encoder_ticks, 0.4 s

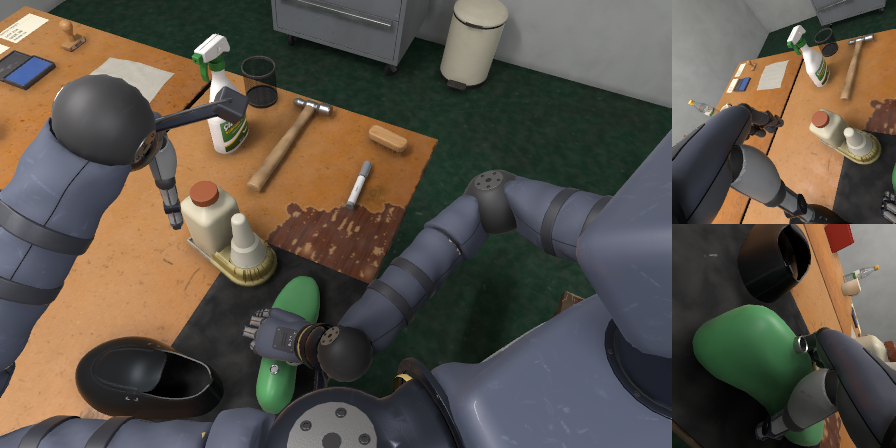R joints 62 -13 -111 95 -164 78 -120, 341 210 28, 33 -17 -93, 53 85 4, 90, tips 15 -6 125, 21 99 126, 4 100 126, -13 100 122, -28 99 105. L joints 70 70 -38 126 74 -97 47, 457 303 367, 0 0 -100, -100 0 0, 96, tips 15 12 123, 21 -106 124, 4 -106 125, -13 -107 122, -28 -104 102. Torso joints 689. Camera 25 256 830, 53 -23 -81, -35 -93 3
2754,1903,788,3132,185,2938,680,90,15,-6,125,21,99,126,4,100,126,-13,100,122,-28,99,105,2847,2842,1610,3483,2893,943,2586,96,15,12,123,21,-106,124,4,-106,125,-13,-107,122,-28,-104,102,689

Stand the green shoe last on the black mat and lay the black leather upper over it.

2776,1914,874,3202,222,3013,622,91,15,-6,125,21,99,126,4,100,126,-13,100,122,-28,99,105,2848,2841,1610,3482,2894,942,2585,96,15,12,123,21,-106,124,4,-106,125,-13,-107,122,-28,-104,102,689
